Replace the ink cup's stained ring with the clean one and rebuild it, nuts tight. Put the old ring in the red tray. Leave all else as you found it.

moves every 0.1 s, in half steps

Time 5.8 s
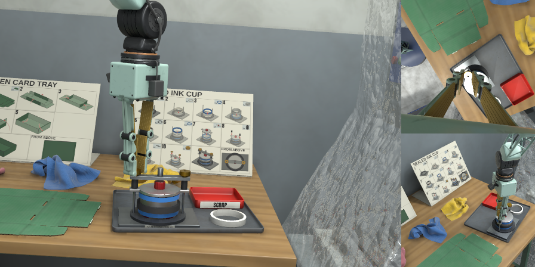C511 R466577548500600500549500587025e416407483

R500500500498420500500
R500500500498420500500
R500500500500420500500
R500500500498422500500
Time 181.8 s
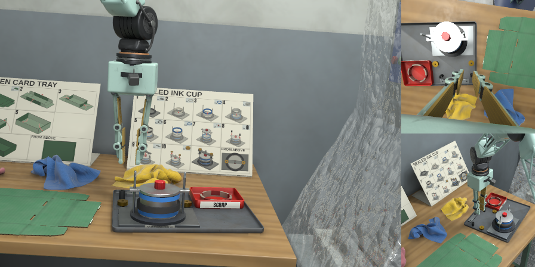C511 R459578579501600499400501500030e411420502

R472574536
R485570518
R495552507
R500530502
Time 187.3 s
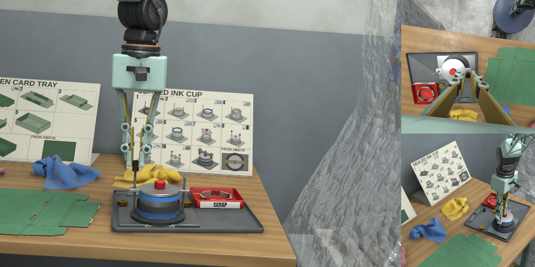C511 R466572548500600500400500500015e415404481

R500512500
R500512500
R500512500
R500512500
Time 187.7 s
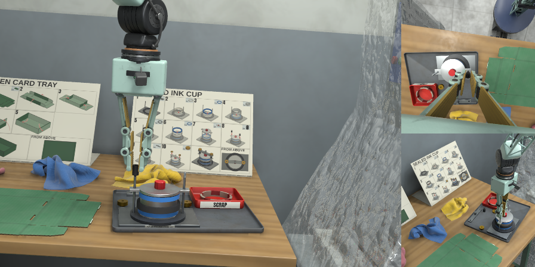C511 R466575548500600500400500500015e416406483

R500512500
R500510500
R500510500
R500510500
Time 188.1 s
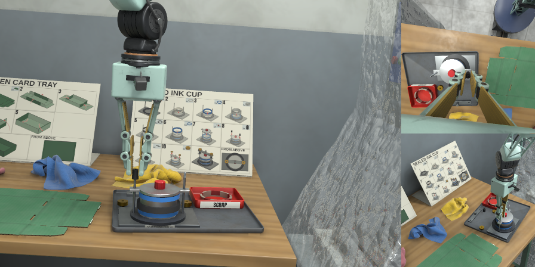C511 R466578548500600500400500500015e417407484

R500512500
R500512500
R500512500
R500510500
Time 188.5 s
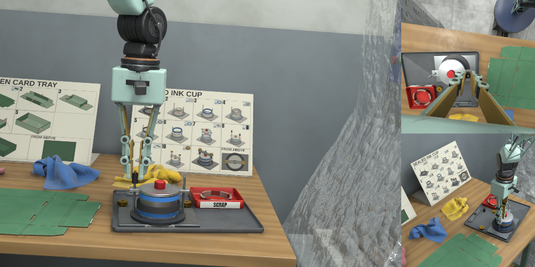C511 R466580548500600500400500500015e418408485

R500512500
R500512500
R500512500
R500510500
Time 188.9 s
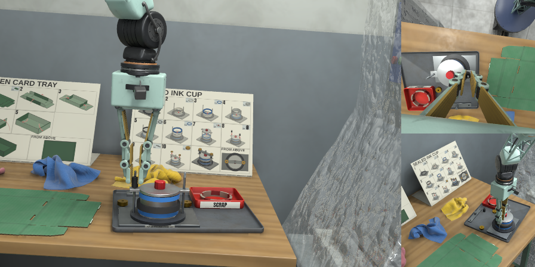C511 R466583548500600500400500500015e419410486

hold
hold
R500500500
hold
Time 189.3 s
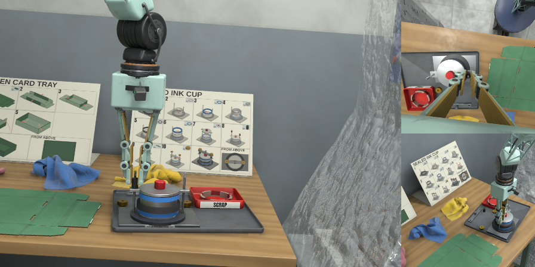C511 R466583548500600500400500500015e419410486

hold
hold
R500500500500500500512
hold
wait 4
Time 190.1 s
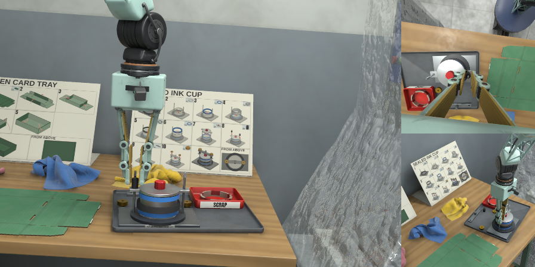C511 R466583548500600500400500500025e419410486

hold
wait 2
R500492500
R500480500500500500503
R501460504
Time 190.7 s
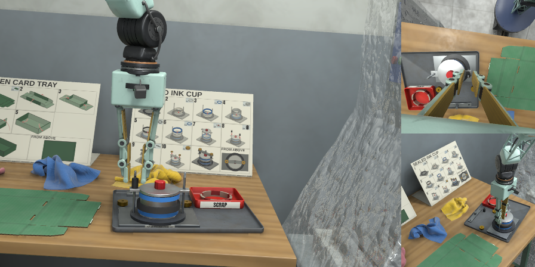C511 R466581548500600500400500500027e418409485

R506440511
R517448533
R533478562
R544518580
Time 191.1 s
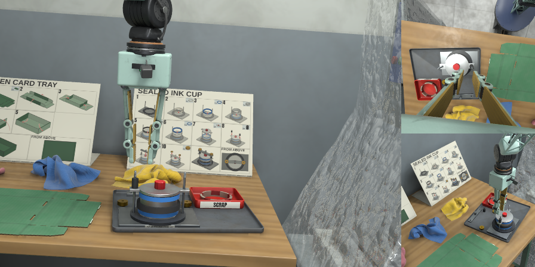C511 R470571555500600500400500500030e417408485

R544540580
R542548578
R542552578
R542552578
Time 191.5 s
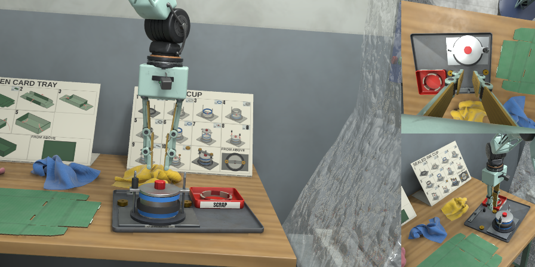C511 R479580572499600498400499500030e424424498

R542554578
R541552575
R538548569
R528540551
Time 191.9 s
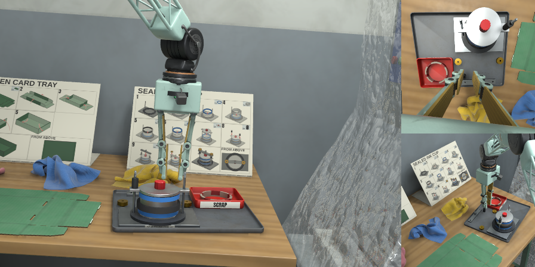C511 R488590588499600498400499500030e431443509

R516536529
R506524511
hold
R500502500
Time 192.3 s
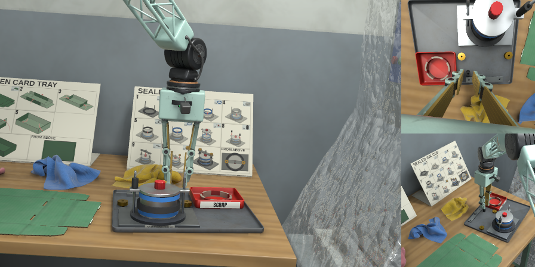C511 R490595592500600499400500500030e432448511

hold
R500502500
R500506500
R500514500
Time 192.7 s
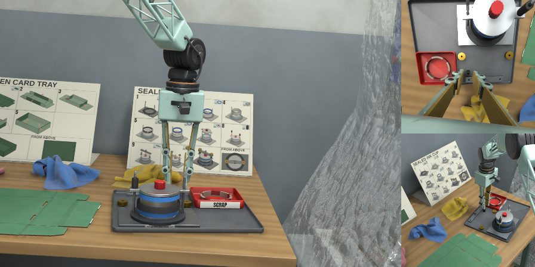C511 R490596592500600500400500500030e432448511

R500524502
R500530502
R500528500
R500520500
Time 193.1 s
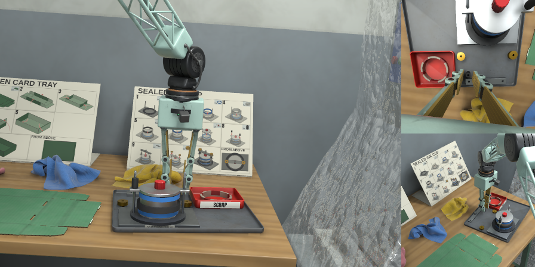C511 R490601592500600500400500500030e433451512

R500510500502500498500
hold
hold
R500498500500500500480
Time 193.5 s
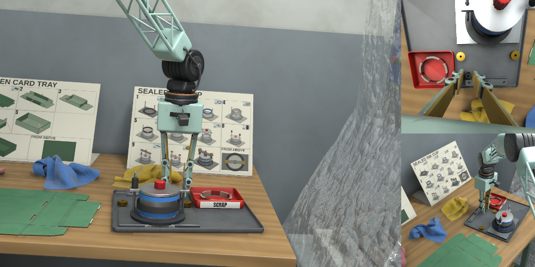C511 R490603592501600501400501500030e433451512

R500500500
hold
hold
hold
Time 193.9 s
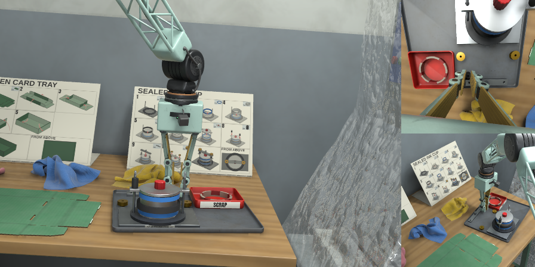C511 R490603592501600501400501500015e433451512

hold
R500488500500500500494
R500470498500500500504
R502446490
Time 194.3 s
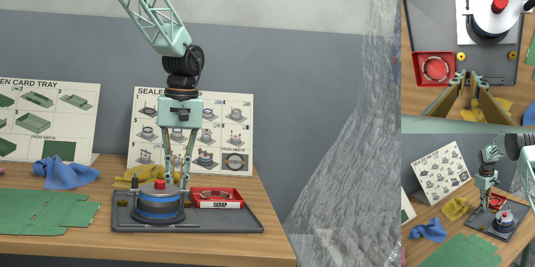C511 R490600592501600501400501500015e432449512

R503434480
R504426462
R507430442
R510440425
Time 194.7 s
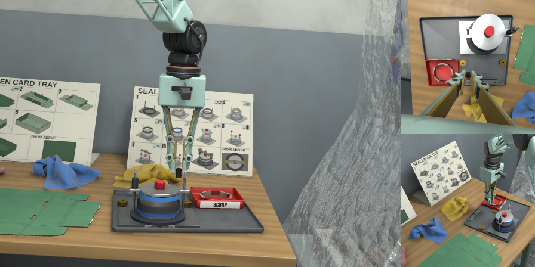C511 R491583582502600502400502500015e430436503

R512452415
R514460411
R514462413
R513466419
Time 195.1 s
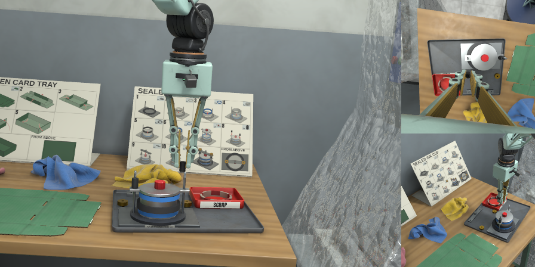C511 R493575565501600503400501500015e430422490

R512470427
R508478447
R506486464
R503496482
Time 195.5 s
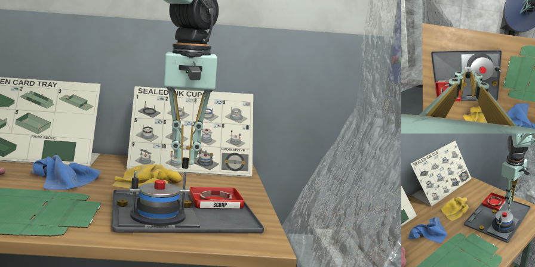C511 R495570552501600502400501500015e430415482

hold
R500500502
hold
hold
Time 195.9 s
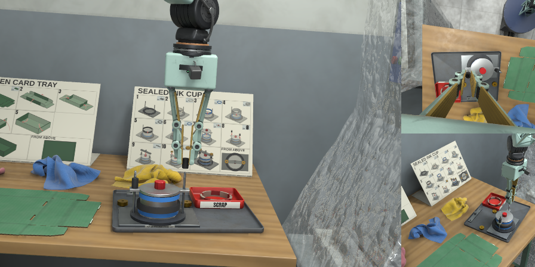C511 R495570552501600500400501500015e430415482

R500506500
R500510500
R500512502
R500512502
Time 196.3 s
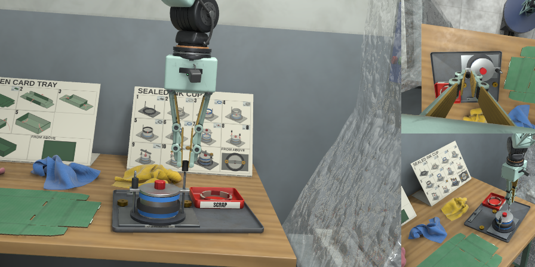C511 R495571553500600501400500500015e431416483

R500512500
R500512498
R500510500
R500510500
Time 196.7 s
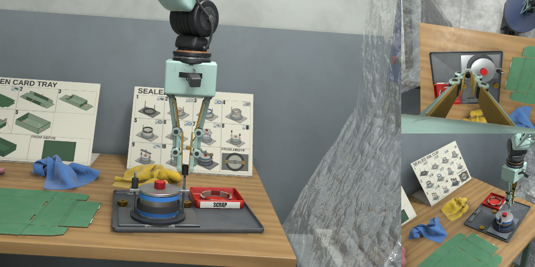C511 R495574553500600501400500500015e432417484

R500512500
R500512500
R500510500
R500512500
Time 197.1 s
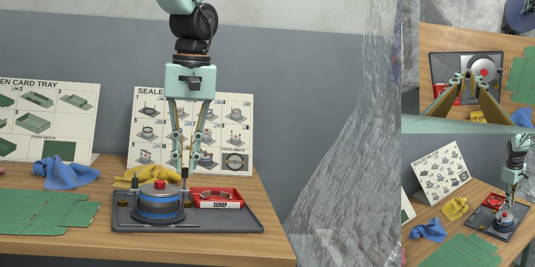C511 R495576552501600501400501500015e432418484

R500516500
R500522502
R500524500
R500514500
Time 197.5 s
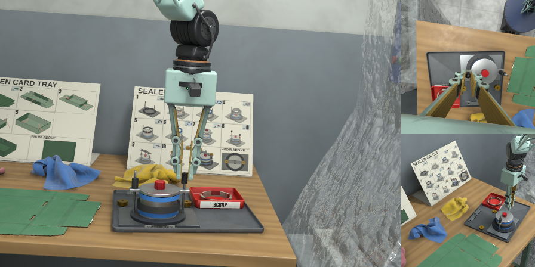C511 R495579553500600500400500500015e433420485

R500508500
R500512500
R500512500
R500512500
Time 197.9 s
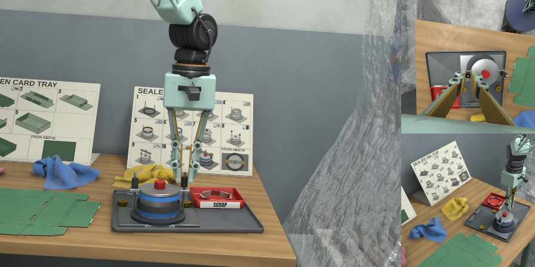C511 R495582553501600501400501500015e434421486

R500512500
R500508500
R500504500
hold
hold
R500500500
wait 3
R500500500500500500512
hold
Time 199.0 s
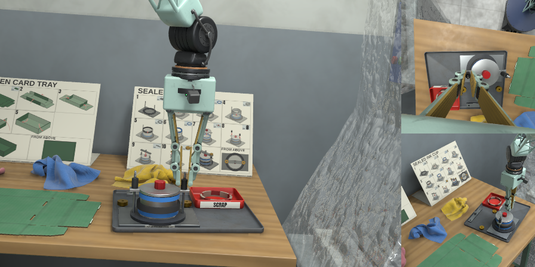C511 R495583553501600501400501500015e434421486

hold
hold
hold
hold
R500498500
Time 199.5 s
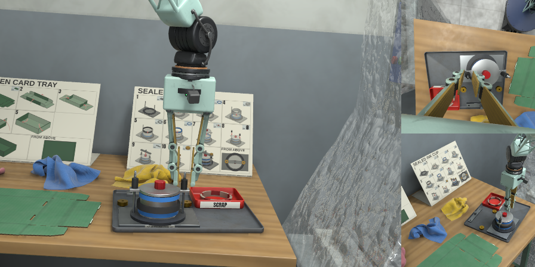C511 R495583553501600501400501500027e434421486

R500488500
R500472502
R497448508500498500500
R489438520500494500500
